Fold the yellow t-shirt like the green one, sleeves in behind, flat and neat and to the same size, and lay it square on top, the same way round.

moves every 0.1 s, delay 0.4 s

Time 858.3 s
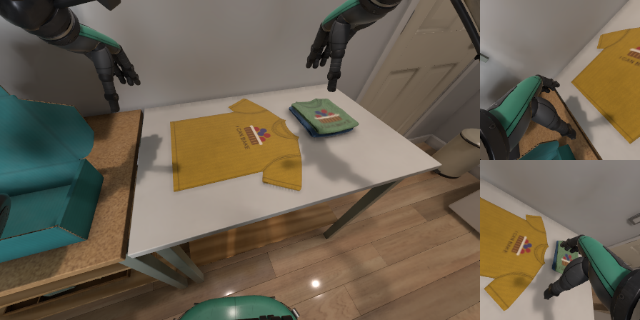C548 R547537347500600500494500600096t515488623i521606624m504606625r487607622l472604602e605538282 L438547341500600500508500400096t515512623i521394624m504394625r487393622l472396602e404559270

hold
B500495504
B502484513
R502500500 L502499500 B504469525
B506456535
B507448541
B508446544
B507449542
B506458535
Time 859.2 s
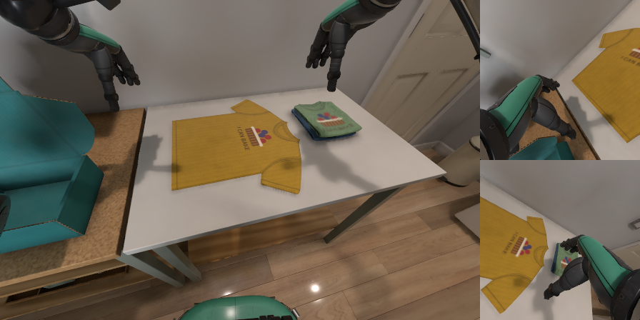C548 R547537347501600500494500600096t515488623i521606624m504606625r487607622l472604602e605538281 L439547341501600500508500400096t515512623i521394624m504394625r487393622l472396602e404559271

B504470525
R497499499 B502485513
hold
hold
hold
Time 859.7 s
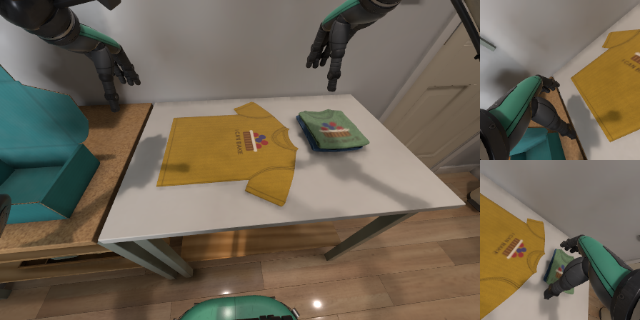C548 R547537347500600500494500600096t515488623i521606624m504606625r487607622l472604602e604538282 L438546341500600500508500400096t515512623i521394624m504394625r487393622l472396602e403559270

hold
hold
hold
hold
R498505506t500501501i500499501m500498500r500498500l500499501 L500504506t500499500i500501500m500502500r500502500l500501501e497497499
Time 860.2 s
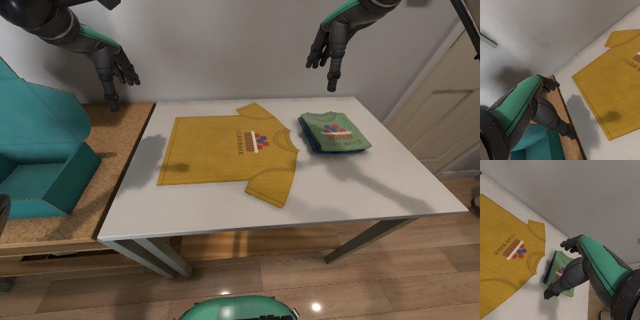C548 R547537347500600500494500600096t515488623i521606624m504606625r487607622l472604602e605538282 L438547341500600500508500400096t515512623i521394624m504394625r487393622l472396602e404559270

R498511514t500507501i500493501m500493500r500493500l500495503 L503509513t500493501i500507501m500507500r500507500l500505503e495494499
R497516520t500511501i500488501m500488500r500488500l500492504 L504513519t500489501i500512501m500512500r500512500l500508504e499497501
R496519523t500515501i500486501m500488500r500488500l501492504 L504516522t500485501i500514501m500512500r500512500l501508504
R495523526t500513500i500488500m500488500r500488500l501492504 L505519524t500487500i500512500m500512500r500512500l501508504
R495526528t500512500i500489500m500488500r500488500l500492503 L506521526501501500500t500488500i500511500m500512500r500512500l500508503
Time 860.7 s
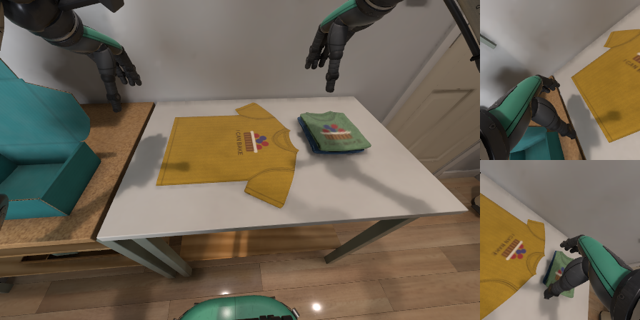C548 R547539349500600500494500600096t515491624i521603625m504604625r488604622l472603603e604539283 L439549344500600500508500400096t515510624i521397625m504396625r487396622l472397603e403558270

R494529529t500506500i500491500m500489500r500489500l500491502 L506524528t500494500i500509500m500511500r500511500l500509502
R495532530t500506500i500496500m500495500r500495500l500493501 L505526528t500494500i500505500m500505500r500505500l500507501
R495535530t500501500i500500499m500501500r500497500l500494500 L505529528t500499500i500500499m500499500r500503500l500506500
R496536529t500509500i500497500m500499500 L505529527t500491500i500503500m500501500
R496537527t500501500i500498500m500498500 L505530526t500499500i500501500m500502500
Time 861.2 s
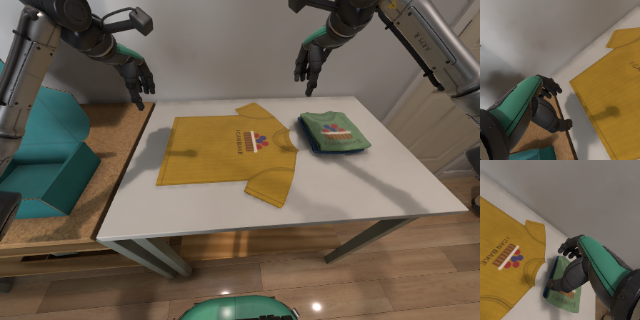C548 R545550362500600499494501600061t515509624i521584626m504586625r488586622l472590609e600542285 L441558356500600500507499400062t515491624i521415626m504414625r488414622l472410609e406559272

R497537525t500504500i500497500 L504530524t500496500i500503500r500501500
R497536523t500498500i500501500 L504530521t500502500i500499500
R497535520i500501500m500499500 L503528519i500499500m500501500
R498531517i500501500 L502525516i500499500
R499528514 L502523514
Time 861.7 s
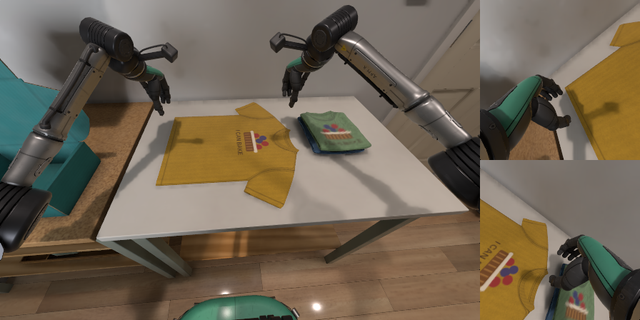C548 R542569377500600499493501600051t515515624i521580625m504582625r488581622l472583609e593547289 L444574370500600499507499400051t515485624i521420625m504418625r488419622l472417609e413561276

R499524512 L502519511
R499519509 L502515508
R499510504 L501508504
R500503501
hold
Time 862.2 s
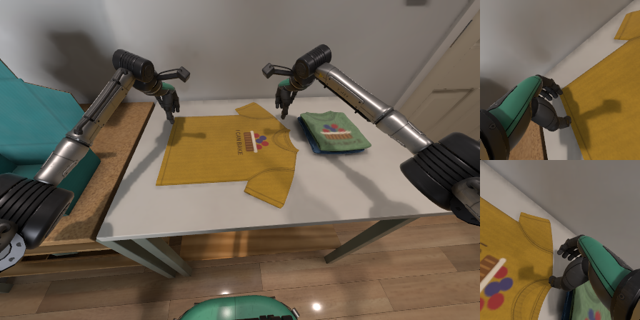C548 R541588388500600499493501600052t515514624i521580625m504580625r488581622l472583609e585552291 L445589380500600500507500400052t515486624i521420625m504420625r488419622l472417609e420563278

hold
hold
hold
R500501499e499504499 L499501500
R499503499 L499503499
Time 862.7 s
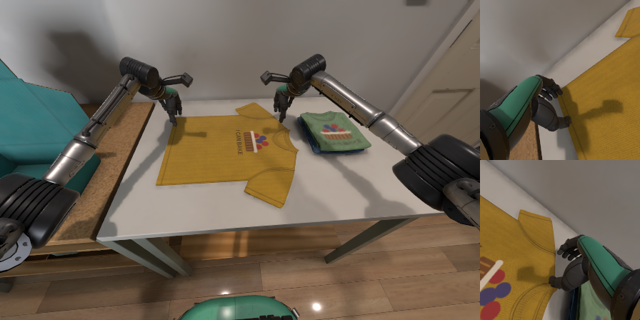C548 R541591389500600500493500600052t515514624i521580625m504580625r488581622l472583609e584553291 L445591381500600500507500400052t515486624i521420625m504420625r488419622l472417609e421564278

R498505499500499501500 L499505499
R498504500 L498505499
R499505499 L498505499
R499505499 L499505499
R499505499 L500505499
R499505500 L500505499
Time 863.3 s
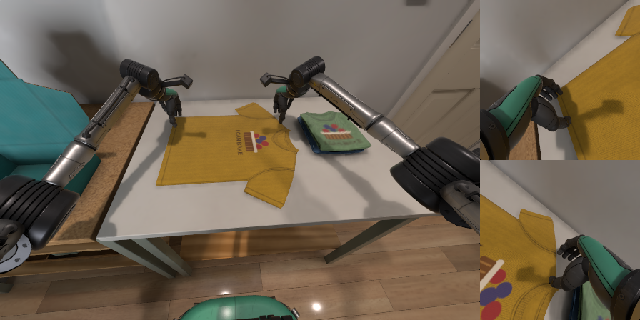C548 R540592389500600500493500600052t515514624i521580625m504580625r488581622l472583609e584554291 L445592381500600500507500400052t515486624i521420625m504420625r488419622l472417609e421564278

R500506500 L500505500
R500506500 L500506500
R500506499 L500506500
R500505499 L500506500
R500505500 L500505499
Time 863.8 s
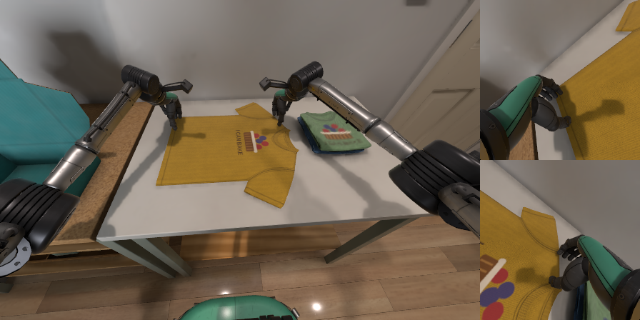C548 R540595389500600500493500600052t515514624i521580625m504580625r488581622l472583609e584555291 L444595381500600500507500400052t515486624i521420625m504420625r488419622l472417609e421566277

R500505500 L500505499
R500505500 L500505500
R500505500 L500506500
R500505499 L500505500
R500500500 L500500500
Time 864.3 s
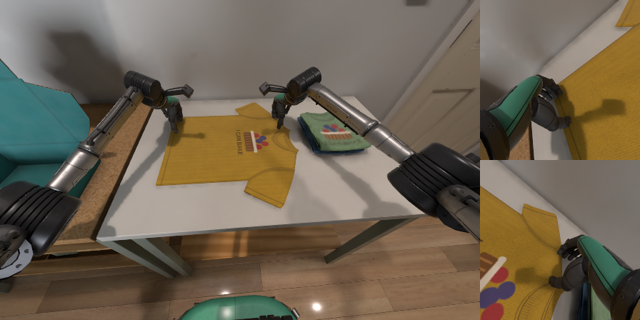C548 R540599389500600500493500600052t515514624i521580625m504580625r488581622l472583609e583557290 L444599381500600500507500400052t515486624i521420625m504420625r488419622l472417609e421567276

hold
R500500500
hold
hold
hold
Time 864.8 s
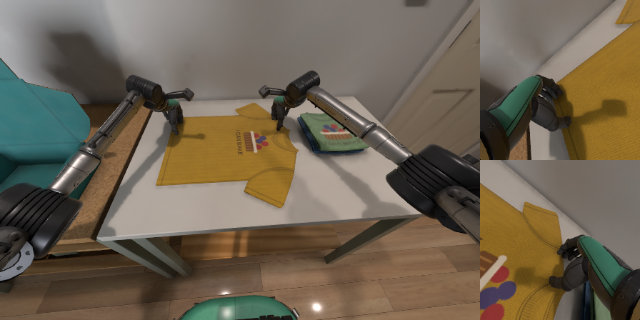C548 R540600389500600500493500600052t515514624i521580625m504580625r488581622l472583609e583557290 L444600381500600500507500400052t515487624i521420625m504420625r488419622l472417609e421567277

hold
R500501500 Lm500499500
R500502500t500499500 L501501500
R500503500 L501502500
L501503500
R500504500 L500503500i500500501
hold
L500504500
hold
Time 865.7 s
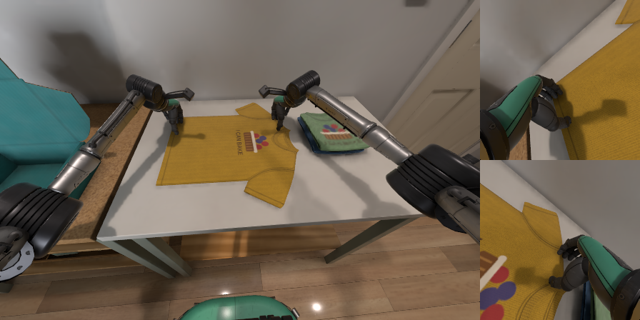C548 R540600389499600500493500600052t515513624i521580625m504580625r488581622l472583609e583557290 L444600381500600500507500400052t515487624i521420625m504419625r488419622l472417609e421567277

hold
R501505500
hold
Li501500499
Lm499500501
Rm500501500
R500504500
hold
Ri500499500l500499500 Lm500501500l500501500
Rt500505500i500495500m500495500r500495500l500495500 Lt501495500i499505500m501505500r500505500l500505500
R501505500l500495500 Ll500505500
Ri500495500m500495500r500495500l500495500 L500505500m500505500r500505500l500505500
Ri500495500m500495500r500495500l500495500 Lt500495500i500504500m500505500r500505500l500505500
Rt500505500i500495500m500495500r500495500l500495500 Li500504500m500505500r500505500l500505500
